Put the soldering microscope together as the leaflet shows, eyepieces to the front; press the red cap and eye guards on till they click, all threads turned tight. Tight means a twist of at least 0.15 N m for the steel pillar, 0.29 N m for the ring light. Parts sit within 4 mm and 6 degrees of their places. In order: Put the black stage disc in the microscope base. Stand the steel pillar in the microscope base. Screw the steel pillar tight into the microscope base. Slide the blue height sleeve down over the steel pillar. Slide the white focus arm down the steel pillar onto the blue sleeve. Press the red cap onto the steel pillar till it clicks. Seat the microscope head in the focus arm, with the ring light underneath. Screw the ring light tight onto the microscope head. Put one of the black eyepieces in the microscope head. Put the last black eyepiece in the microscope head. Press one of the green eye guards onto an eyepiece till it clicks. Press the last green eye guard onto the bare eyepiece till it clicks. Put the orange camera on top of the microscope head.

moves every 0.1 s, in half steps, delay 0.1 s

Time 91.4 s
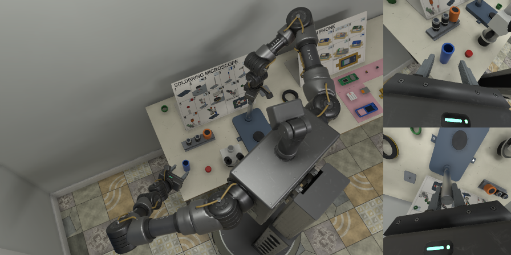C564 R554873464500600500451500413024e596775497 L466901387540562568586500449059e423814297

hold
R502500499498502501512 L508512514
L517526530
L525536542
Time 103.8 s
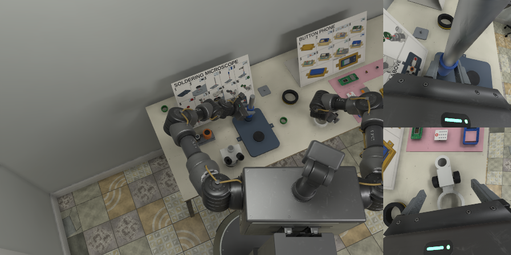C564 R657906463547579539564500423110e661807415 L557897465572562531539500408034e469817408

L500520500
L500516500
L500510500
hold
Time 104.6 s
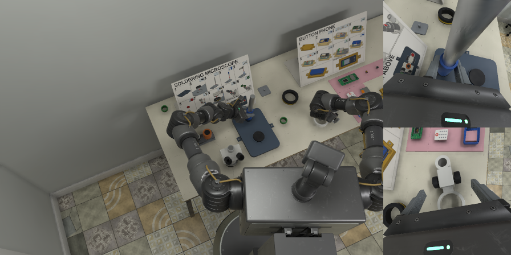C564 R657908464547579539564500423110e661807415 L557903465572562531539500408034e472821407

R522540521502498499500 L500502500500500500500
R523540518
R522536516
R518530516500500500500
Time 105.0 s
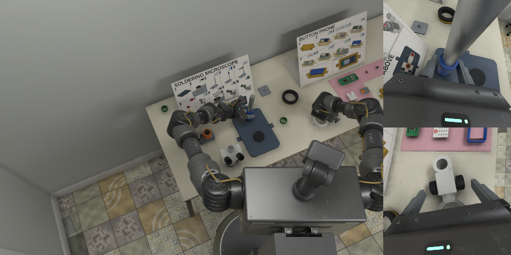C564 R662916468547579540564500424110e661815412 L557903465572563531539500408046e472821407

R515526513
R510516509
hold
R500500500
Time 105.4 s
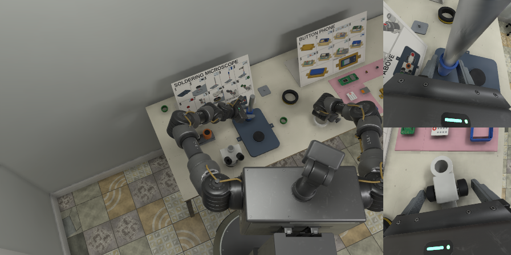C564 R664920470547579540564500424110e659819411 L557903465572563531539500408046e472821407

R500500500500500500460
R500500500
hold
hold
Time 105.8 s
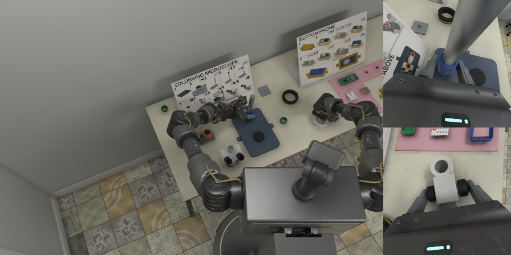C564 R664920470547579540565500424085e659819411 L557903465572563531539500408046e472821407

hold
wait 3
R497476499 L483486492
R495452498 L468470486
R481428497500494500500 L452454480
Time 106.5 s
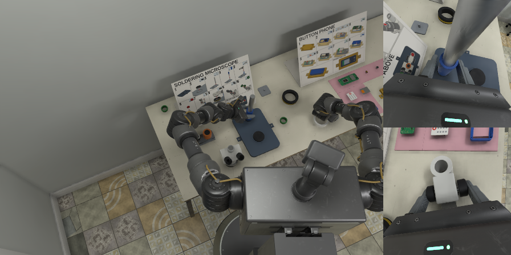C564 R664920470547579539565499424084e660818411 L556903465572563531539500408046e471820407

R461422491498488501500 L448444475500502500508e440450487
R442426486496482502500 L450432471497500503500e441434489
R427436484495478502500 L458420468495500509500
R420444482493476505500e490452513 L456416449488498518500
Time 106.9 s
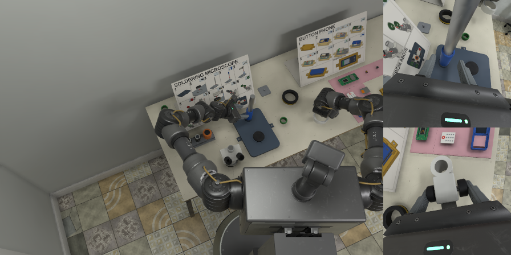C564 R658906469544580542570499428084e664808414 L546892460571563531539500408054e459811404

R420446481495474504500e488452512 L448420427484498529500
R419444479495474502500 L433438402482498534500
R417444480496474502500 L424462385481498537500
R418446481496474502500 L416484377480496539500
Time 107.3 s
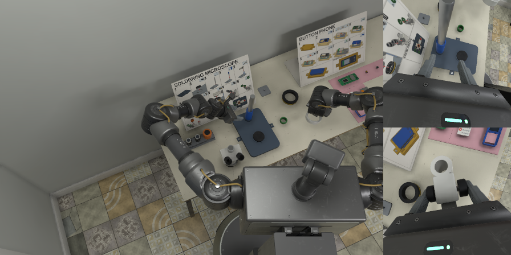C564 R642896465534582545581499442084e663799416 L536877447559577526541499409054e449792401

R418446481497474503500e489480505 L416496377480496539500e479440481
R418446481497474503500e474462509 L417510379480496539500e492460492
R420448481499474503500e465456511 L417524379480494539500e493480494
R418446481498474501500e459452511 L419544385480494539500e501512502
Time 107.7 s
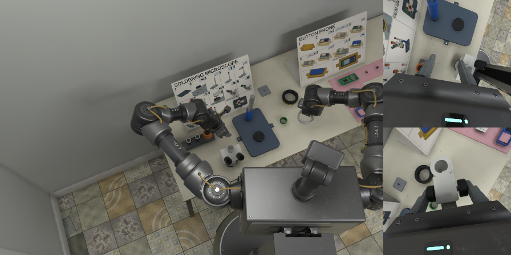C564 R626885461524584549590499457084e659793417 L520876423537592516544498410054e443782396

R417446480498474501500e465460509 L422568392481496537500e509538511
R418444481500474500500e463458505 L433592407484496533500e515568515
R418446483501474502500e454444505 L445606424487496530500e522584516
R420446482501474502500e453442503 L463608446491498524500e526590515
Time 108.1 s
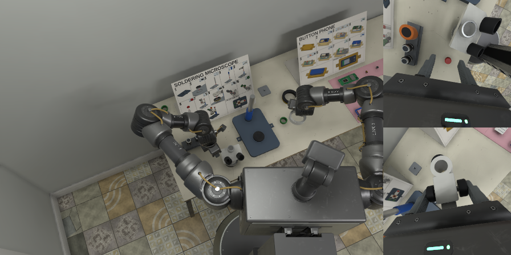C564 R610875457514584552597499474084e651784419 L505888402513599506548499412054e443788396

R420444481501474502500e456448499 L475600463494498516500e517590499
R420446481503474501500e462460499 L485578476496498511500e511572495
R418446481503472501500e462462497 L490552487
R416448482503472501500e463466496 L498526495499500503500
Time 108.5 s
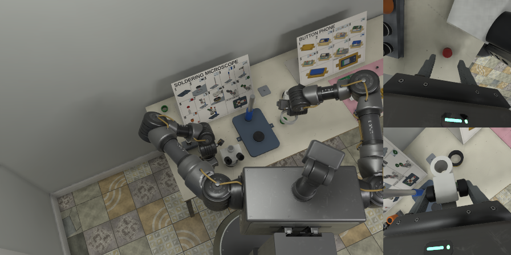C564 R594865454504584554600501492084e642774419 L499907394501600500549500413054e447805397

R417452484504470500500e461470495 L499510498
R412456488505470502500e461476495
R410462493507468501500e461482495
R408474503509464500500e467502499
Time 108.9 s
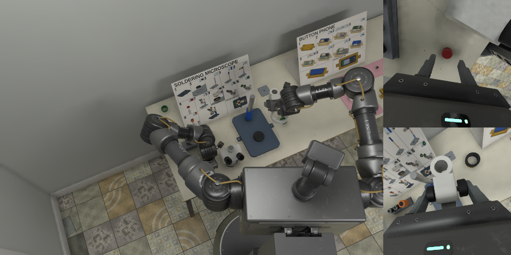C564 R577855451492583556599501512084e635768418 L499911393500600500549500413054e447808397

R412490512509464500500e477522503
R436508519507472501500e493532505
R462518523507480501500e500530504
R487516515505490502500e503518503
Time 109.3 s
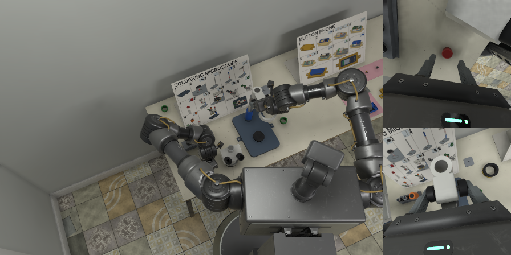C564 R560853453480580557594500535084e629771419 L499911393500600500549500413054e447807397

hold
hold
R501498497500500500500
R502498499
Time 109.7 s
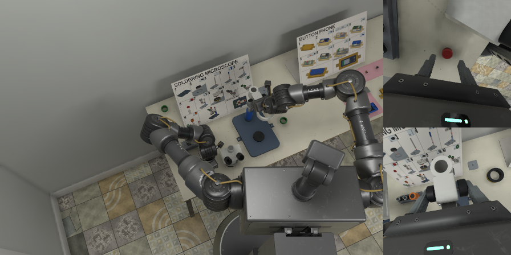C564 R558855455476578557592500539084e630773419 L499911393500600500549500413054e447808397

hold
hold
hold
hold
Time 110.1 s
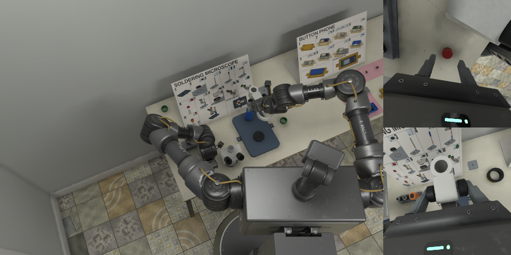C564 R558856455476579557592500539084e630773419 L499911393500600500549500413054e447808397

hold
hold
R501496497
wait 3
R499500498
R500504500
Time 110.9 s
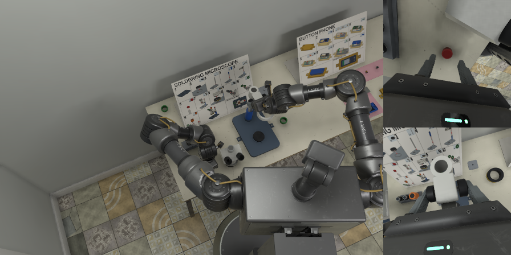C564 R558855455476579557592500539084e630773419 L499911393500600500549500413054e447808397

R502508499
R502508499
R501508497
R499508498
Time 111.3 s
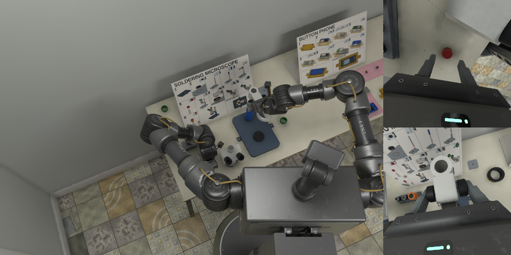C564 R558858455476579557592500539084e630775419 L499911393500600500549500413054e447808397

R499508498
R501508497
R501506497
hold
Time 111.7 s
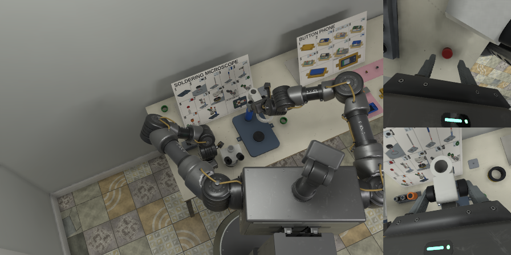C564 R558860455476579557592500539084e630776419 L499911393500600500549500413054e447808397

hold
hold
R502518499
R502544499
R502570499
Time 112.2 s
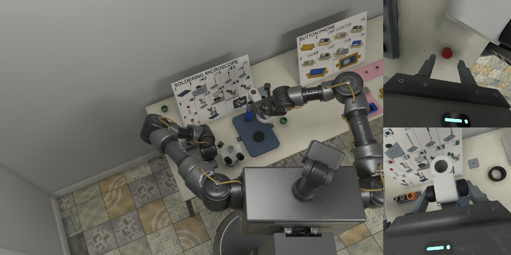C564 R558861455476579557592500539084e630778420 L499911393500600500549500413054e447808397

R500580500
R499586498
R501584497
R501570497e494548496
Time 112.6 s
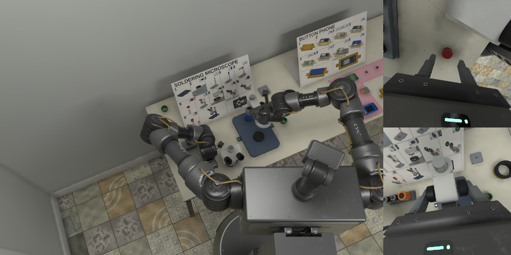C564 R558877455476579557592499539084e629790420 L499911393500600500549500413054e447808397

R501552497e494534496
R499534498e495520498
R501522497
R499514498
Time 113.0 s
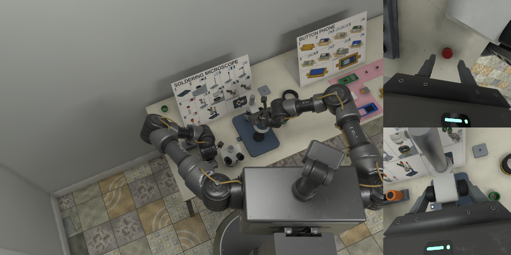C564 R558889455476579557592500539084e627798419 L499911393500600500549500413054e447808397

R501514497
hold
R502502499
hold
